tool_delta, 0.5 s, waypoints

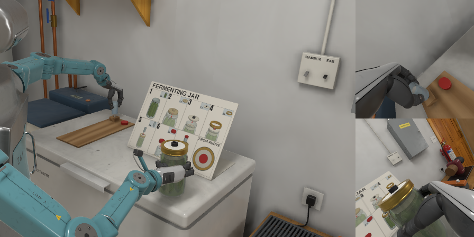R 25 562 1079, 3 20 98, 100 0 -3, 86, tips 15 -6 125, 21 95 126, 4 96 127. L -269 580 1697, 0 100 0, -60 0 -80, 24, tips 15 -28 124, 21 -67 125, 4 -67 125. Base. Camera 667, 2 35 94, 100 -7 0

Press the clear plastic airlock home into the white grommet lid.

R500500500500500500485t501531502i499472499m500489499 L544541466500500505485t502474491i500517495m501510497
